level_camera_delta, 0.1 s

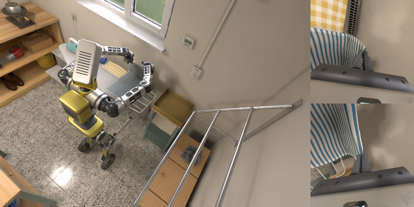R 165 1162 1201, 28 87 42, 48 -50 72, 4. L -39 1161 1337, 28 86 42, 48 -50 72, 4. Base. Camera 2195, 14 80 58, 98 -18 0

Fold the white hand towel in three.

R497500495500500500499 L497500495500500500501 B500500500
